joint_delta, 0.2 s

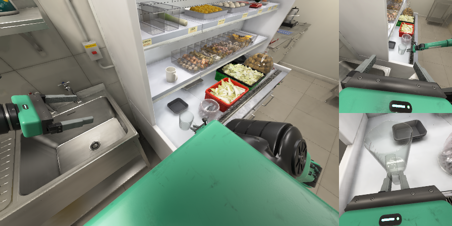R joints -41 39 7 102 -152 11 11, 373 -506 81, 79 -1 -61, -1 -100 0, 22. L joints 54 33 -35 127 -95 74 -9, 478 23 594, 15 -84 -52, -99 -13 -9, 110. Torso joints 779. Camera 113 -49 865, 49 -40 -77, -63 -78 0

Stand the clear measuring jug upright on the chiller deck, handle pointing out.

R500500500500500500500526
